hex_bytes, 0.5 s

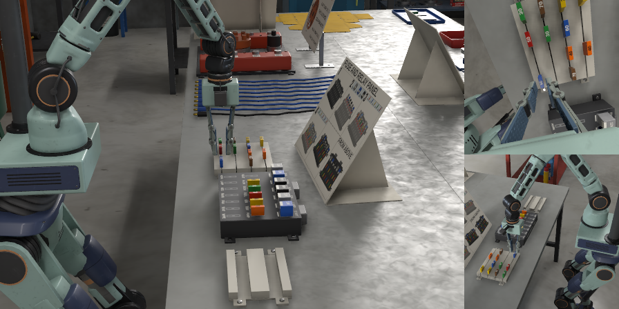R -47 683 1856, -1 100 0, 100 1 4, 23. Base. Camera 1558, -1 36 93, 100 3 0

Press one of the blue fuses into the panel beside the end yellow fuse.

7F97FB940800800800D58800800800
